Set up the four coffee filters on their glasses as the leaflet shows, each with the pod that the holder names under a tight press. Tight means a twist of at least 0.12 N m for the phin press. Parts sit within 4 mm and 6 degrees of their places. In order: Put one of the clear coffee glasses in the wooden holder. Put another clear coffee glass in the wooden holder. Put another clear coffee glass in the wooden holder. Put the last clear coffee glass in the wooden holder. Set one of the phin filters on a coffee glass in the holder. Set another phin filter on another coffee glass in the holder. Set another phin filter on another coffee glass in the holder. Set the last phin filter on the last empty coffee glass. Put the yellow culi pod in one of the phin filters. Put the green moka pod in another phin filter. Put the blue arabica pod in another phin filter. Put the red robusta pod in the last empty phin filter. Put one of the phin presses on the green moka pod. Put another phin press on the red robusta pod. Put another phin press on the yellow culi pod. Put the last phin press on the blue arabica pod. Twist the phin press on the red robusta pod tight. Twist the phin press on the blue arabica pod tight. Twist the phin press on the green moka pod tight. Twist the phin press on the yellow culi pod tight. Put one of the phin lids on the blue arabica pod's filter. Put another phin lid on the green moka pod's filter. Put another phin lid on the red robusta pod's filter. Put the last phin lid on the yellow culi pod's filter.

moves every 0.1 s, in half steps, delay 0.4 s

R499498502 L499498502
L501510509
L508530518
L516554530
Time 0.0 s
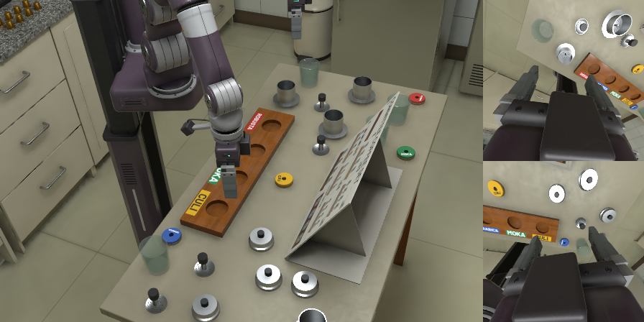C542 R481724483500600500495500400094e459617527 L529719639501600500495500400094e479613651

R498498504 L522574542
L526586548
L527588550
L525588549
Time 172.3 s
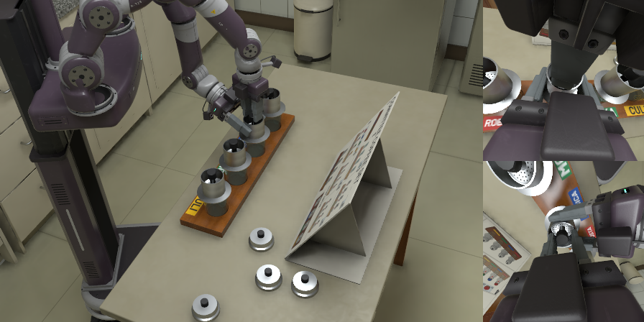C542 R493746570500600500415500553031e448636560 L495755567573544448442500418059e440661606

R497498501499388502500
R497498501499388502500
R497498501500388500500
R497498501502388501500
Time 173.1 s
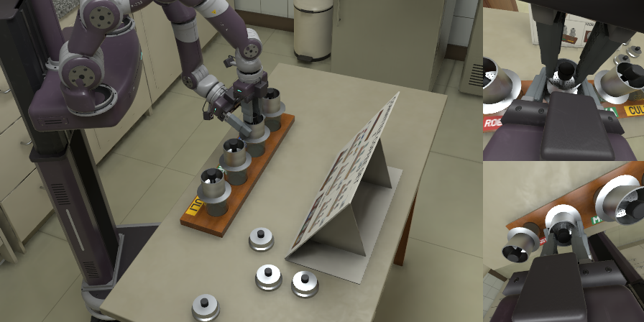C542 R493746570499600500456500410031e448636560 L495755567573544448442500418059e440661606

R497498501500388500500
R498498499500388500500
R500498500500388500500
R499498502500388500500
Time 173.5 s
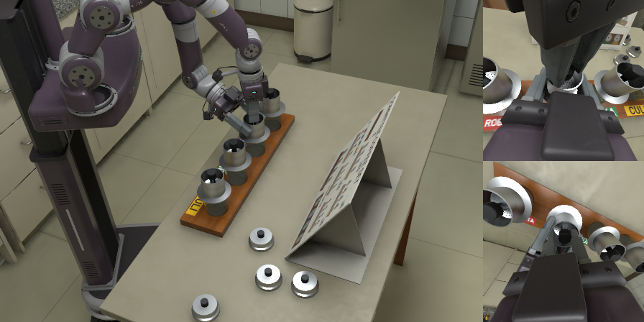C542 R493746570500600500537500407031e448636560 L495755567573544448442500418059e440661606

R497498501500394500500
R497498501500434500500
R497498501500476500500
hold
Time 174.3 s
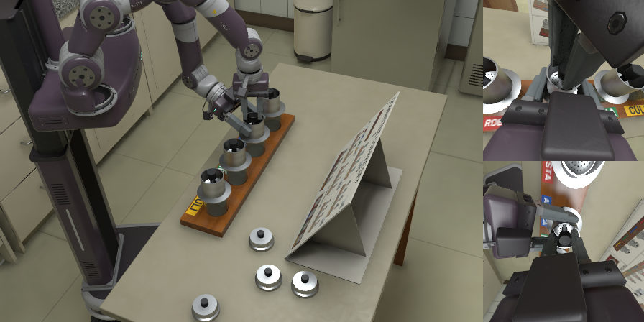C542 R493746570499600500600501495031e448636560 L495755567573544448442500418059e440661606

hold
R496498500499508502500
R496498500499542502500
R496498500499582502500
R496498500499602502500
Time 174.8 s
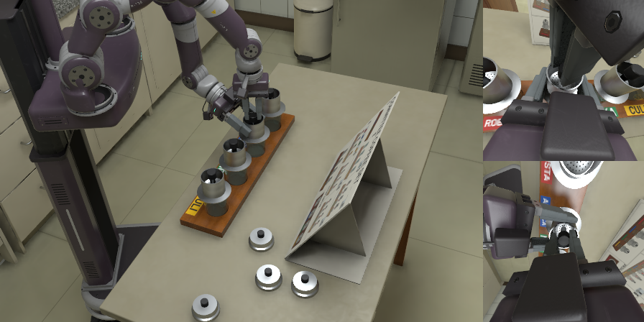C542 R493746570500600500600500494023e448636560 L495755567573544448442500418059e440661606

R496498500499604502500
R493500501499604502500
R493500501500606500500
R493498501500606500500
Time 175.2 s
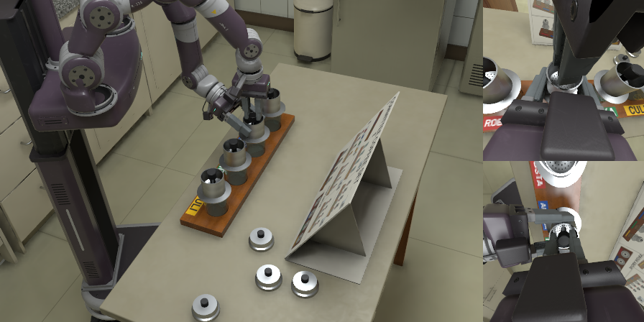C542 R493746570500600500590500455023e448637560 L495755567573544448442500418059e440661606

R493498501499604502500
R495498502501604503500
R495498502502606501500
R494498504502606501500
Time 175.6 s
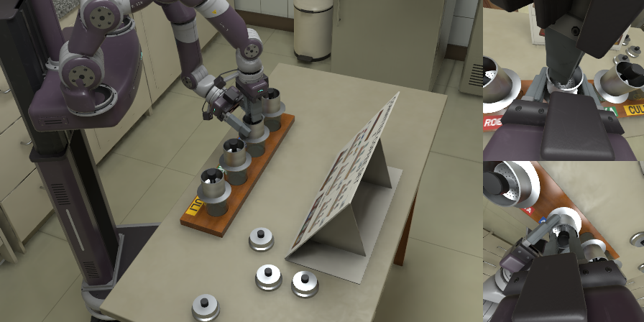C542 R493746570501600500533500406023e448636560 L495755568574544448442500418059e440662606

R494498504500604500500
R494500504502604501500
R494500504502606501500
R496500505502606501500
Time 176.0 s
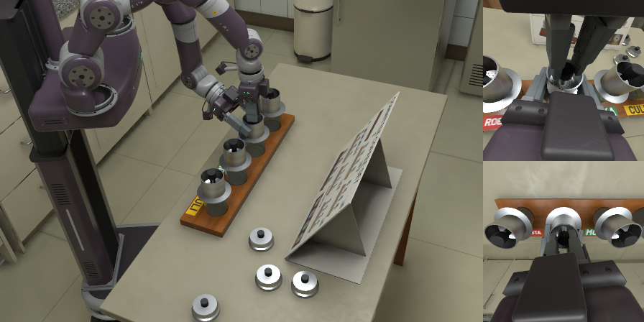C542 R493746569500600500457500410023e448637560 L495755568574544448442500418059e440661606

R495498507502600501500
R495498507502578501500
R496498505502556501500
R498498506500544500500
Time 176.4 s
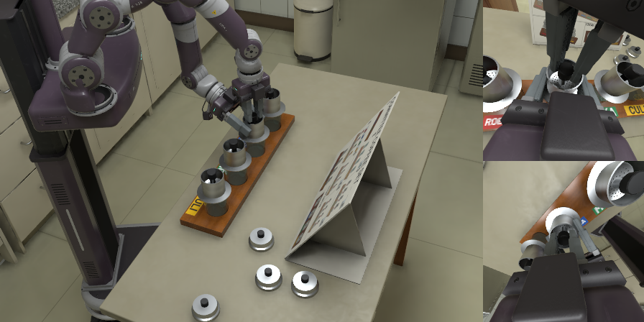C542 R493746569500600500406500465023e448637560 L495755568574544448443500418059e440661606

R498498506500540500500
R498498506502540501500
R498498506503540499500
R498498506501540498500
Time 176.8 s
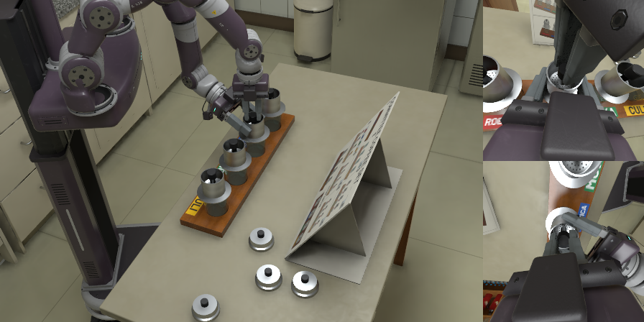C542 R493746569500600500401500517023e448636560 L495755568574544448443500418059e440661606

R498498506500538500500
R498498506502524501500
R498498504502510501500
hold
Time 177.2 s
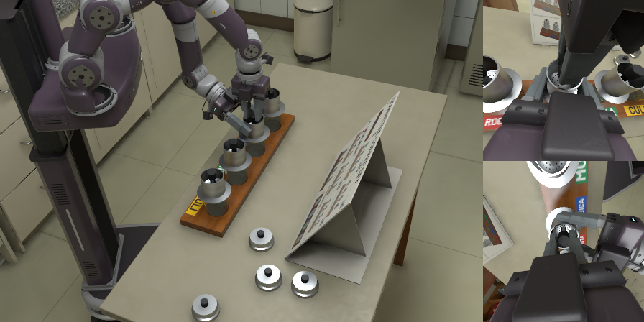C542 R493746569500600500411500545023e448636560 L495755568574544448443500418059e440661606

hold
R496498505501506498500
R496498505501512498500
R498498504502516501500
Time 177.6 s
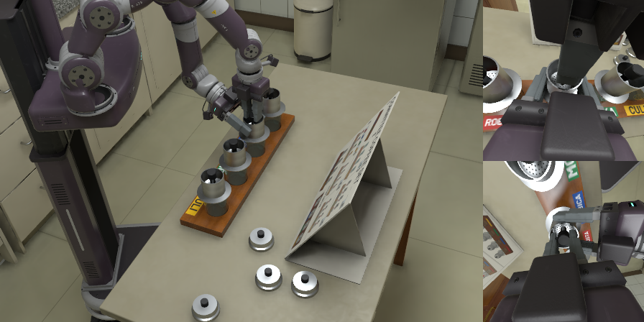C542 R493746569500600500418500557023e448637560 L495755568573544448442500418059e440661606

R498498504502516501500
hold
hold
hold
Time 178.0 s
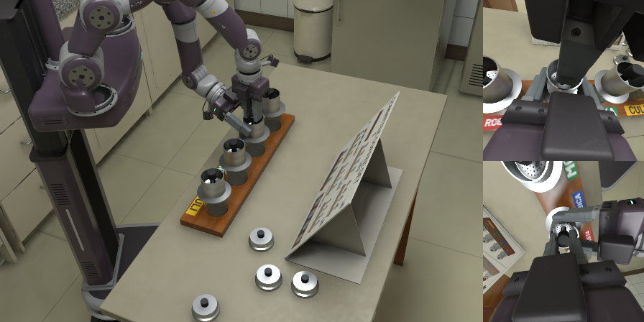C542 R493746569501600500421501561023e448636560 L495755568573544448442500418059e440661606

R497498501500500500500
hold
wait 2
R497498501
hold
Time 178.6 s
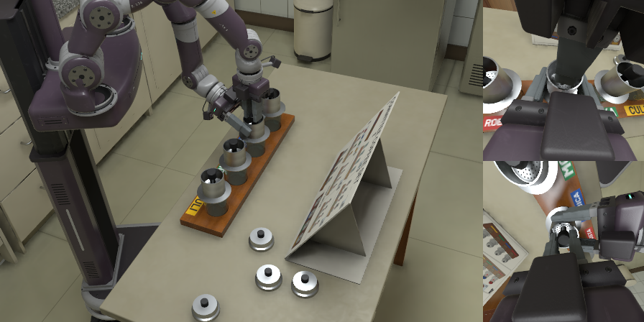C542 R493746569500600500424500565023e448636560 L495755568573544448442500418059e440661606

hold
hold
R497498501500500500510
R497498501500500500508
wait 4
R497494501
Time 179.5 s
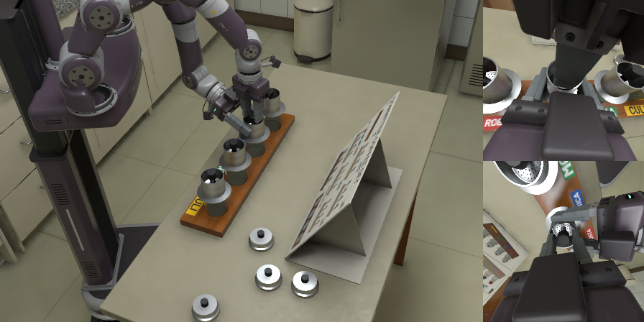C542 R493746569500600500424500565031e448636560 L495755567573544448442500418059e440661606

R498474504500502500500
R498454504500492500500
R496446498500456500500
R495450491500420500505
R495464485500402500500
R495474481500396500500
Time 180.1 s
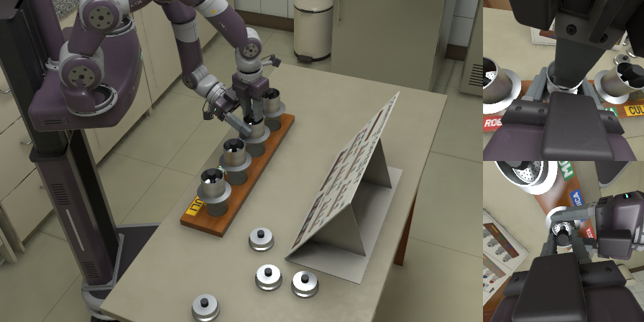C542 R493743570500600500424500565031e446633560 L495755567573544448442500418059e440661606

R496480479499394502500
R494480478499392502500 L499498502500500500523
R494482478500392500500
R494484478500392500500
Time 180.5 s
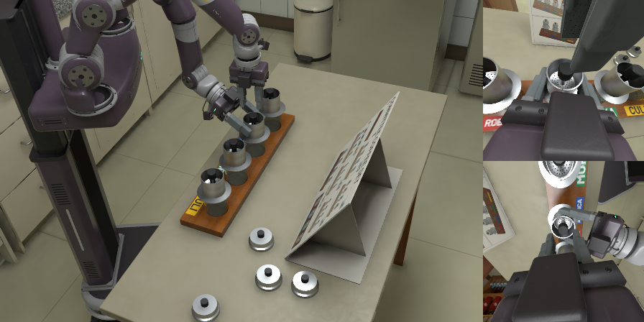C542 R492734567501600500401500511036e442628557 L495755567573544448442500418059e440661606

R495486476500394500500
R493486475499394502500 L497494501
R493486475499392502500 L497474501
R493486475500392500500 L496448498
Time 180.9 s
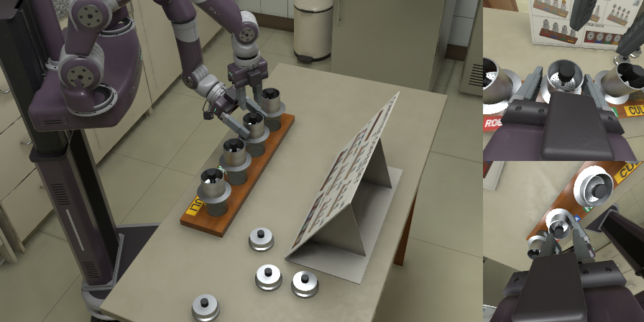C542 R491730562500600501423500437036e440626555 L496755568573544448442500418082e440661606

R493486475498392499500 L493422491498504499500
R493486475498392499500 L485414474498508499500
R493488475500394500500 L473436441500514500500
R494488474500394500500 L461466410500520500500
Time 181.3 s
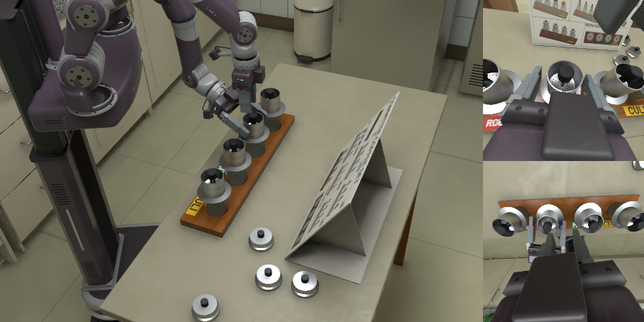C542 R490727557499600500492500400036e438624552 L495751567573544448442500418082e439656607

R494488474500392500500 L458488398500522500500
R494488474500392500500 L456500402500522500500
R493488475500394500500 L463512426500516500500
R493488475498394499500 L474518452498510499500
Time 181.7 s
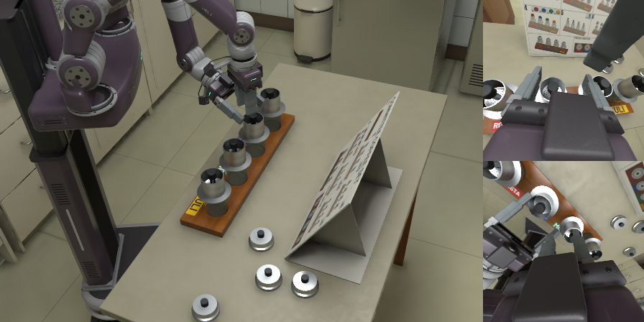C542 R489725551500600500566500425036e436622549 L491737559569544443436500423082e432646605

R494488478498392499500 L487512479498506499500
R494488478500392500500
R494486478500392500500 L497500503
R493486475500396500500
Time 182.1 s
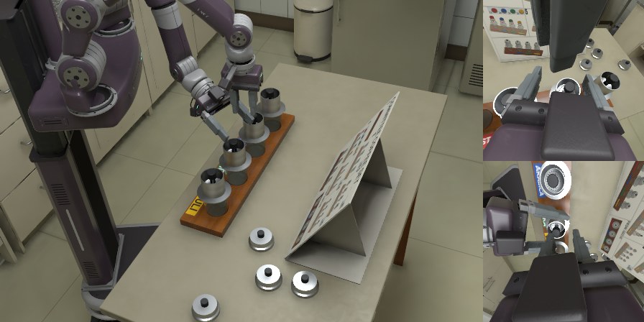C542 R488723545500600500600500494036e434621547 L483738540562544435427500431082e429649598

R491486470500412500500 L497498501
R491486470500434500500
R494490482498464499500
hold
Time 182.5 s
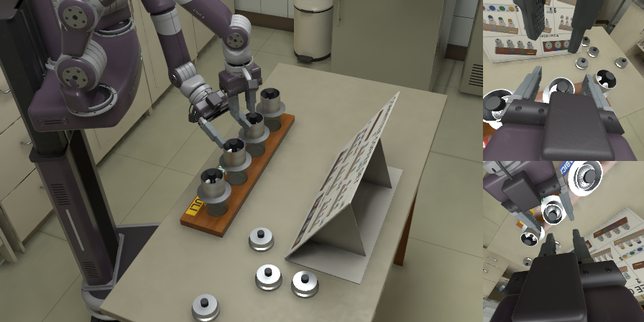C542 R487720540500600500573500568036e433620544 L482739539560544433426500433082e429650597

hold
hold
hold
hold
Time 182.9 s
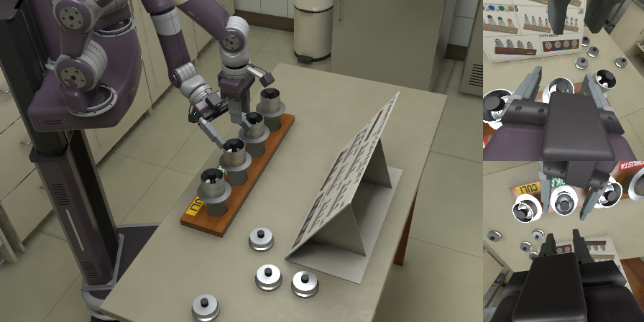C542 R486718535500600500540500591036e431619542 L482739538560544433426500433082e429650597

R491518507500498500500 L495518502
R485540515500496500500 L492540503
R477564523500492500500 L492554503500502500500
R473578528500492500500 L497556503
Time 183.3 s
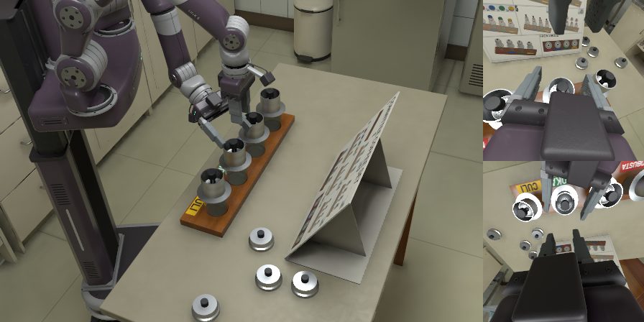C542 R486718535500600500541500591036e432619543 L482739538560544433426500433082e429650597

R475570524501492498500 L498546504
R480552518501494498500 L497532503
R485526511 L495516502
R493506506
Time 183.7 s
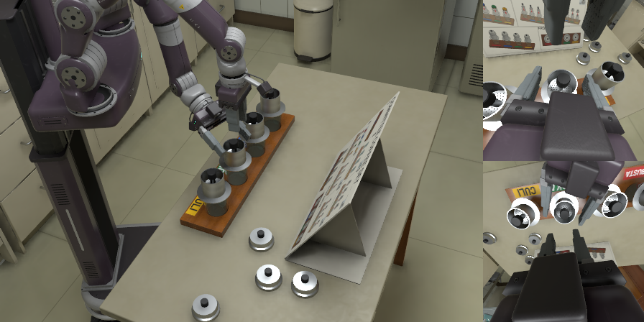C542 R482731539500600500536500593036e436623544 L482750538560544433425500433082e431659595

hold
L499498502500500500471
L499498502
hold
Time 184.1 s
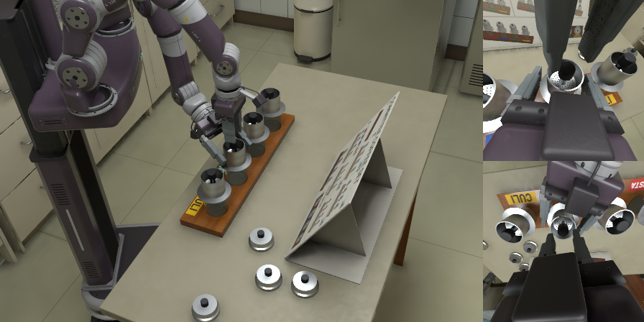C542 R480739541500600500534500594036e438626544 L481755539560544433425500433082e432663594

hold
hold
L499498502500500500492
hold
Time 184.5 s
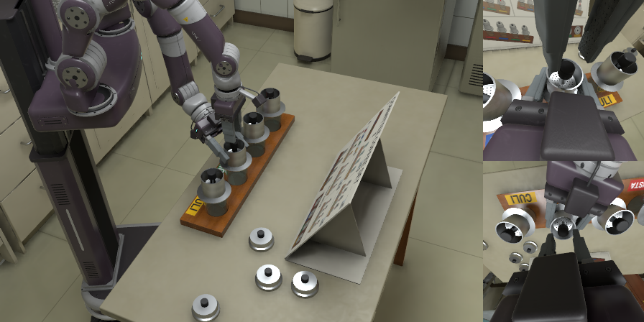C542 R480739541500600500534500594036e438626544 L482755539560544433425500433059e432663594

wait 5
R497512501
R496526500
R497530501
R498522504
R497512503
hold
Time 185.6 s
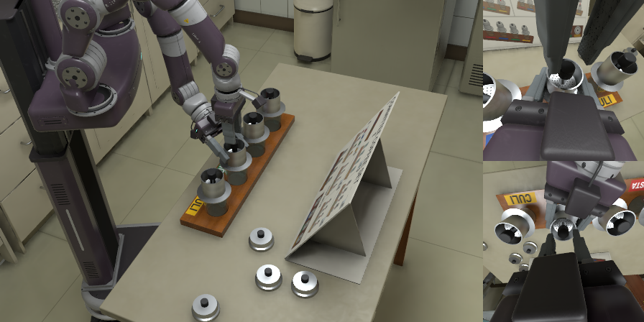C542 R480742541500600500534500594036e439628544 L482755539560544433425500433059e432663594

hold
hold
R499498502499500502476
hold
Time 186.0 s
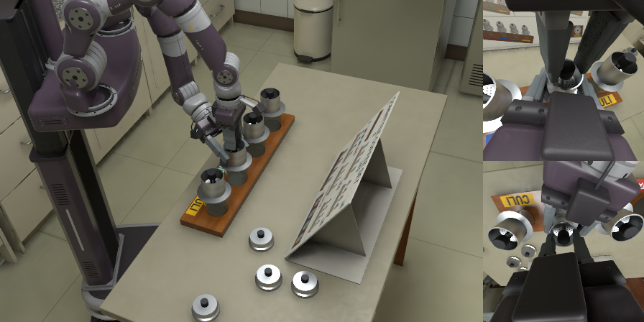C542 R480745541500600500534500594036e441630544 L482755539560544433425500433059e432663594

hold
hold
R497498503500526500500
R497498503500570500500
R497498501500600500500
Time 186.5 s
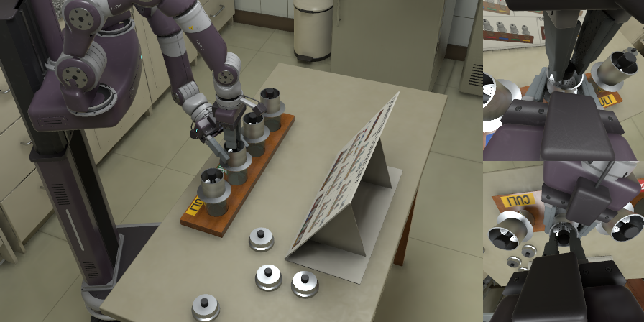C542 R480745541499600500534500594024e442630544 L482755539560544433425500433059e432663594

R497498501500608500500
R497498501498610499500
R497498503498610499500
R497498503500610500500
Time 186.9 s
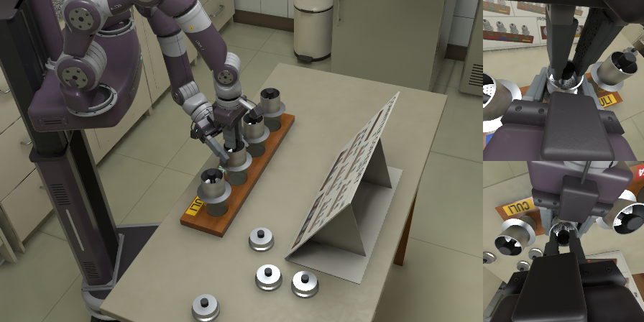C542 R480745541500600500563500577024e441630544 L482755539560544433425500434059e432663594

R497498501500610500500
R497498501500610500500
R497498501500610500500
R497498503500610500500
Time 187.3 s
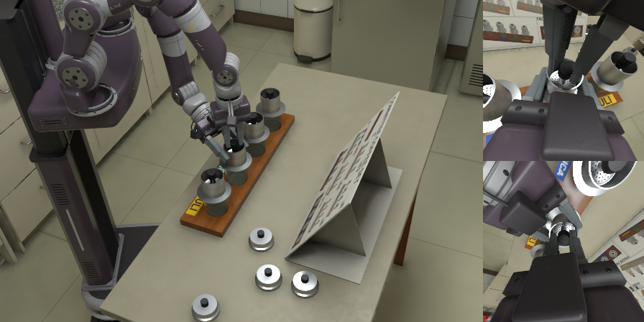C542 R480745541500600500600500507024e441630544 L481755539560544433425500434059e432663594

R497498503500610500500
R497498503500610500500
R497498503500610500500
R497498503500610500500
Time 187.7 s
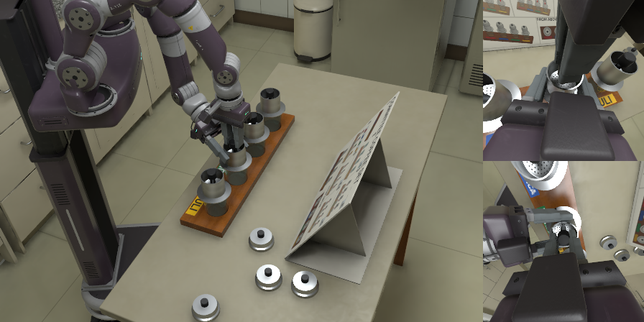C542 R480745541500600500573500432024e441630544 L481755539560544433425500434059e432663594

R495498502500610500500
R495498502500610500500
R497498503500610500500
R497498503500610500500
